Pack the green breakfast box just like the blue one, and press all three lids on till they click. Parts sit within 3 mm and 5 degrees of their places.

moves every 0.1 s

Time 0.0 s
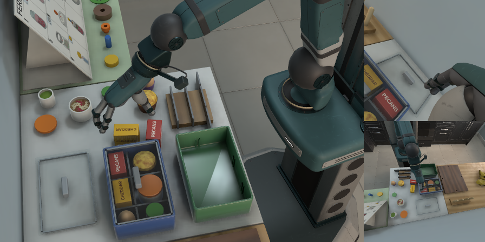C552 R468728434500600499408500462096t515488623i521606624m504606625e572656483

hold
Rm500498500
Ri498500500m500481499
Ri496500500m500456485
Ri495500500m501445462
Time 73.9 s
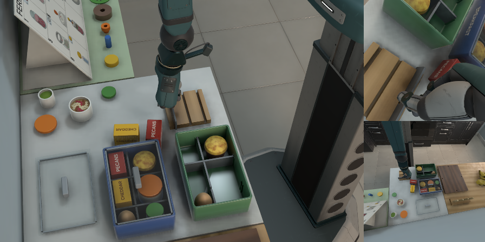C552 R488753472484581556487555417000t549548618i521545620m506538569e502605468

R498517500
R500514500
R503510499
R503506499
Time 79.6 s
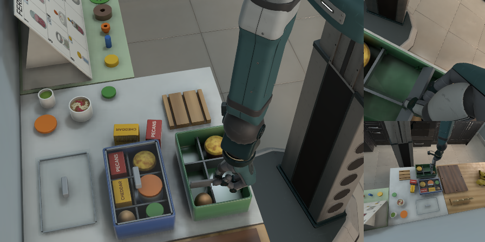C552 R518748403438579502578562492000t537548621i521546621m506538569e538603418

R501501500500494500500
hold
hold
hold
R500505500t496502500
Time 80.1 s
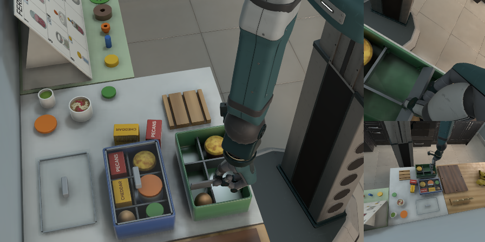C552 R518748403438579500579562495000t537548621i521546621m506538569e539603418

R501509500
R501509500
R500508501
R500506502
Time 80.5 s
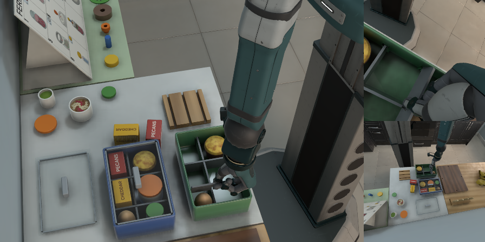C552 R518752403438579500579562495000t537548621i521546621m506538569e538606417

R500504503500501500500t497501500
R499504502
R499505502
R500505501
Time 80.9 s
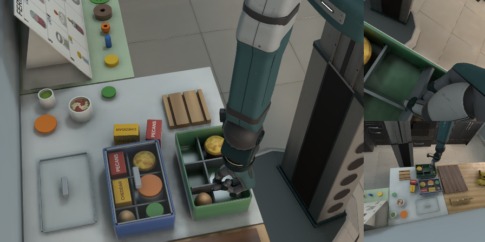C552 R518754404438579500579562495000t538548621i521546621m506538569e538608417

R500504501
R500503501
R500503502
R500503501
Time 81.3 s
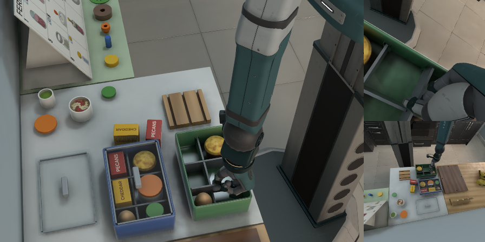C552 R518755404438579500579562495000t538548621i521546621m506538569e537610417

R500503500
R500502500
hold
R500500501
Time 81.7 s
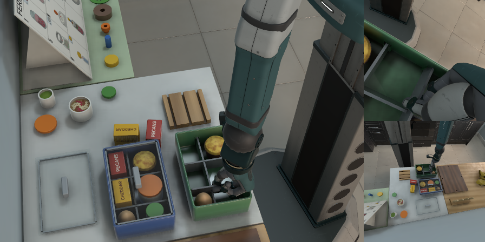C552 R518756404438579500579562495000t538548621i521546621m506538569e537611416

hold
hold
hold
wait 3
Rt508501498
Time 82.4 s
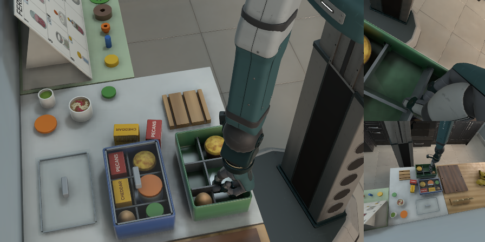C552 R518756404438579500579562495000t538548621i521546621m506538569e537611416

hold
Rt507501498
Rt507501498
hold
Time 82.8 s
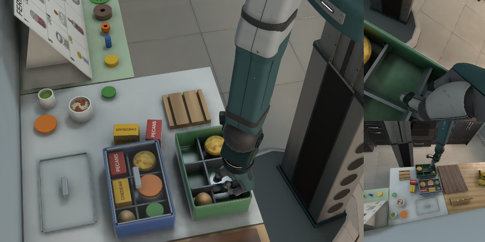C552 R518756404438579501579562495000t549549618i521546621m506538569e537611416

Rt502500499
hold
Rt499500500
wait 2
R500496500
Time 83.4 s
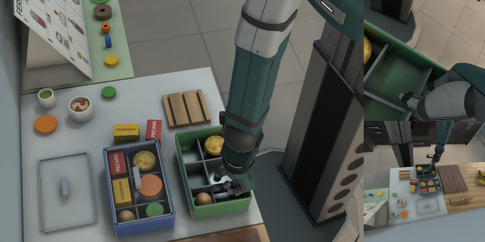C552 R518756404438579501579562495000t549549618i521546621m506538569e537611416

R500491499
R500489499
R500489500
R500493500
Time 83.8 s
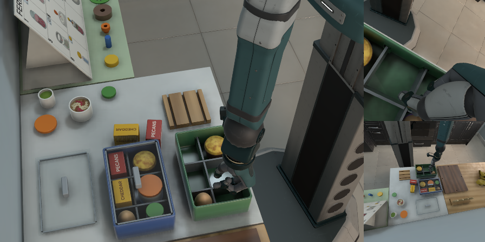C552 R518752404438579500579562494000t549549618i521546621m506538569e538607417

hold
hold
hold
R500483500t486524484i505539506m500503495
R499468501500502500500t484525481i507562501
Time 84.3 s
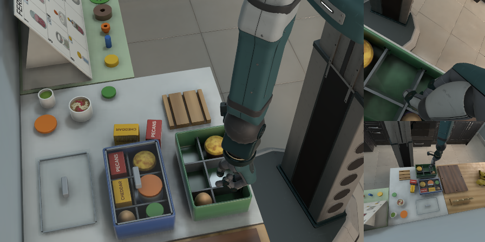C552 R518746404438579501579562494000t541562611i524567627m506539566e538603418

R496470503500509500500t488519485i506552498
R492481505500518499500t495509491i503528494
R487491506500526499500t498505494i501510497
R485497507500530499500t499505494
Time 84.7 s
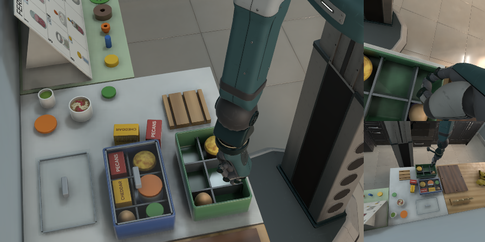C552 R514739407442579519574561470000t533576597i529609622m506541564e537595422

R486499508500532499500t500502497
R486500509500532499500t500501498
R485500508499532500500
R485500508499532500500
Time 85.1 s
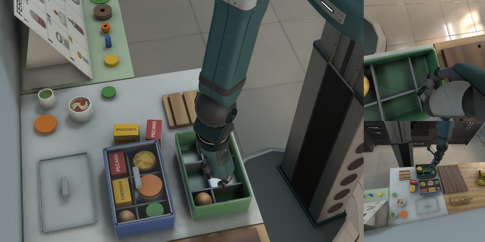C552 R509739411459580543551560438000t533578594i529610621m506541564e532596425

R485500509500531499500
R485500510500531499500
R485500509500532499500
R485500509500532500500
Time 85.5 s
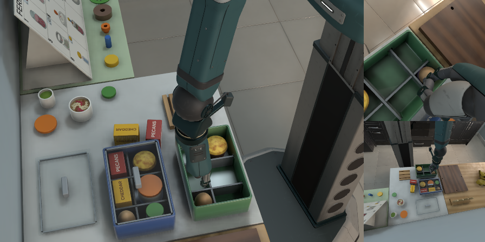C552 R503739416485580557517559421000t533578594i529610621m506541564e526598430

R484500510499532500500
R484500511499532500500
R485500511500531499500
R485500511500531499500
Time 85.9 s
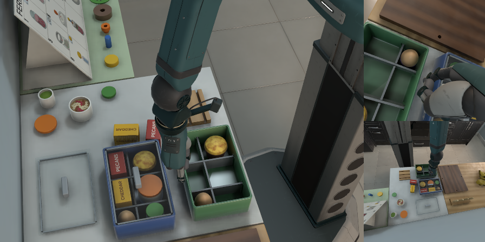C552 R497739421514581557479559422000t533578594i529610621m506541564e520599435

R485500511500532500500
R485500511499532500500
R485500512500531500500
R485500513500531500500
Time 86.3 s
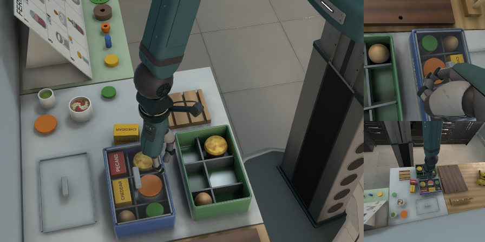C552 R492739425540581543445559441000t533578594i529610621m506541564e515600442

R485500513500532500500
R486500513500532500500
R486500513500532500500
R486500513500531500500
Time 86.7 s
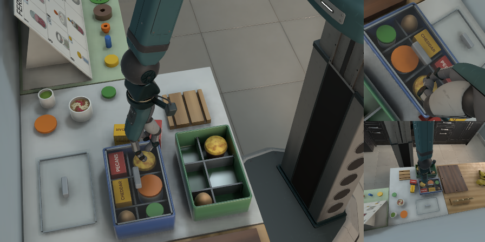C552 R486740430556581519424559474000t533578594i529610621m506541564e511600448

R487500513500531500500
R487500514500532500500
R487499514500532500500
R488499514500531500500
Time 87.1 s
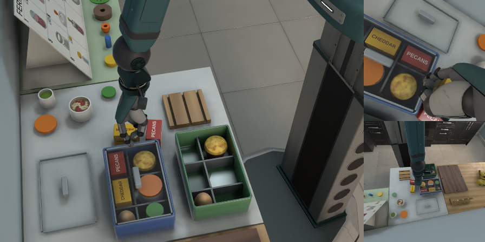C552 R481739435559580490421560513000t533578594i529610621m506541564e508600454

R488500514500531500500
R488500513500532500500
R488500513500532500500
R488500514500531500500
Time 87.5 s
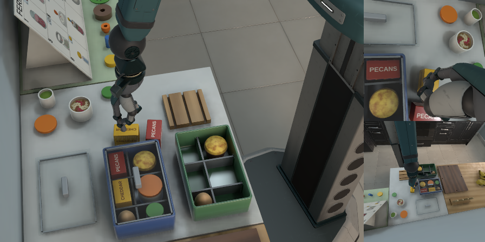C552 R475739440547580463436560548000t533578594i529610621m506541564e506600460

R489500514500531500500
R489500513500532500500
R489500513500532500500
R489500513500532500500
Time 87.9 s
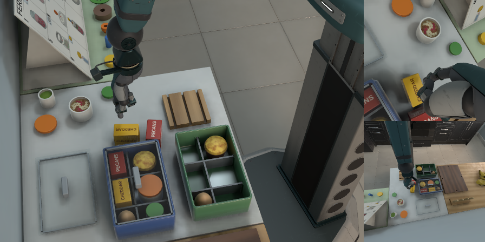C552 R469739445525580445467560573000t533578594i529610621m506541564e505600464

R489501513500532500500
R489503512500530499500
R492514508500521499500
R496523504500512500500
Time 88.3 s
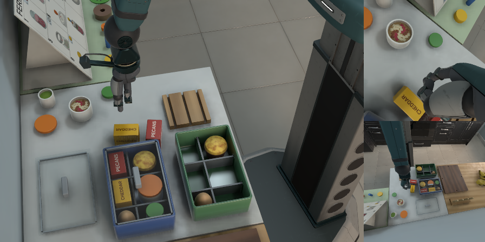C552 R464744449504580440496560580000t533578594i529610621m506540564e503602467

R499517501
hold
hold
R501500501500500500500
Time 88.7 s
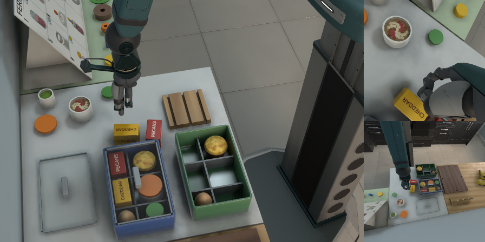C552 R464746449502580440498560580000t533578594i529610621m506540564e502606467

hold
R500500500
R500505500
R500515500
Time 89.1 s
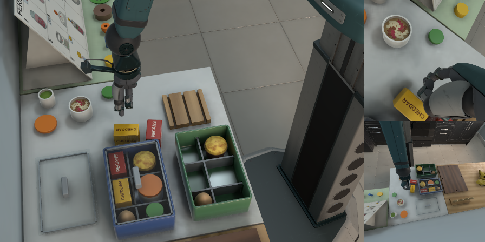C552 R464748450502580440498560580000t533578594i529610621m506540564e502607467

R500523500
R500524500
R500520500
R500515500
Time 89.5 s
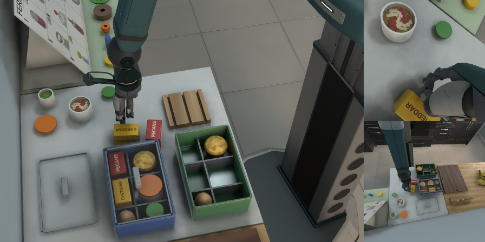C552 R464757450502580440498560580000t533578594i528609622m506540564e500616466

R501509500
R501509499
R501509498i500504499
Ri501505498
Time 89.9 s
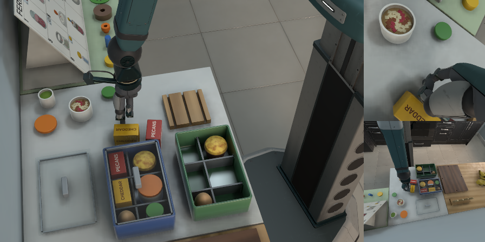C552 R464757450501580440498560580000t533578594i528606623m506540564e500616467

hold
Ri501506498
Ri501506498
Ri502507498
hold
Ri502508497
Ri502509497
Ri502509496
Ri502510496
hold
Ri502510496
Ri502511496
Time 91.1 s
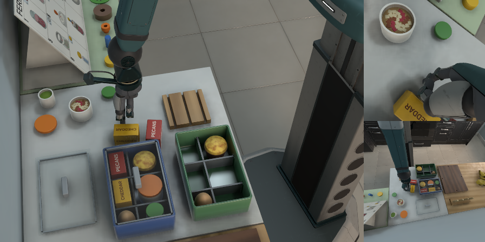C552 R464757450501580440498560580000t533578594i529608622m506540564e500616466

hold
Ri502511495
Ri502511495
hold
Ri502512495
hold
Ri502513494
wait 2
Ri503514494
hold
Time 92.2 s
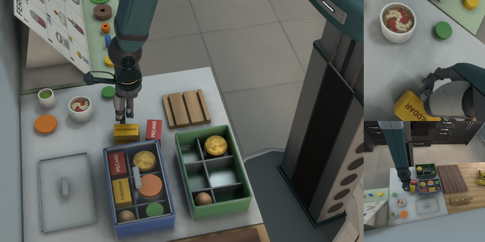C552 R464757450501580440498560580000t533578594i528608622m506540564e500616466

hold
Ri503514493
hold
Ri503515493
Ri503515493
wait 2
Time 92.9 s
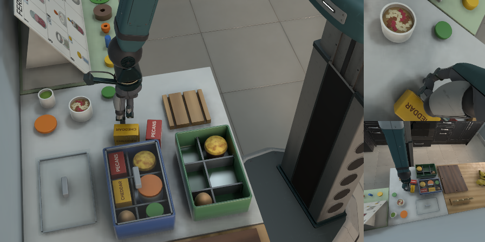C552 R464757450501580440498560580000t533578594i528609622m506540564e500616466

Ri503515492
hold
Ri503516492
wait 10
Ri504516493
hold
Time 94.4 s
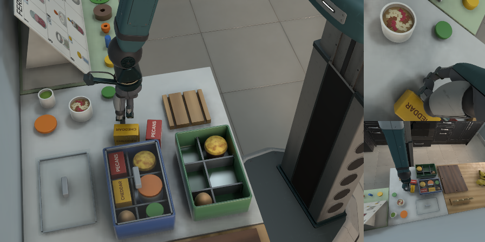C552 R464757450501580440498560580000t533578594i529609621m506540564e500616466

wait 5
Ri504517491
hold
hold
R498510501500505500500
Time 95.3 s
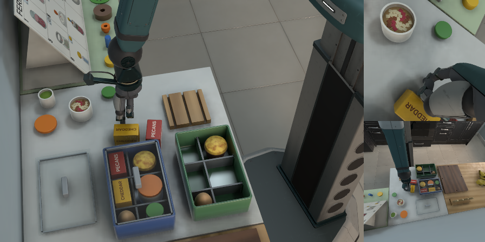C552 R464757450501580440499560580000t533578594i529609622m506540564e500616466

R492510504500514500500
R488510506500523499500i504518491
R487509507500528499500i505520490
R491509506500530500500
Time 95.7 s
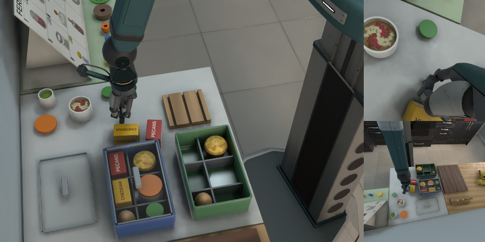C552 R458757452480580444527560575000t533578594i526606623m506540564e500618467

R497509503500531501500i507521489
R503509500500532501500i507522489
R505509499500532500500i505523488
R507508499500530500500i504524488
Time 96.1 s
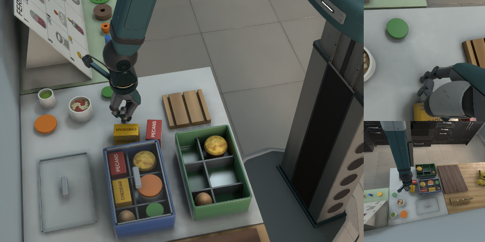C552 R457757452456580459558560555000t533578594i536608621m506540564e500617465

R507509498500526500500i498524488
R506509499500519500500i496522489
R505510500i492519489
Ri490516491
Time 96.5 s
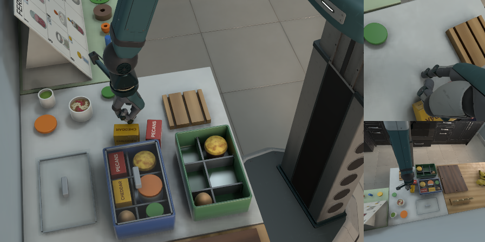C552 R457757452450581469569559542000t533578594i539616618m506540564e501617463

Ri489515492
Ri488516491
Ri488515491
Ri491509494
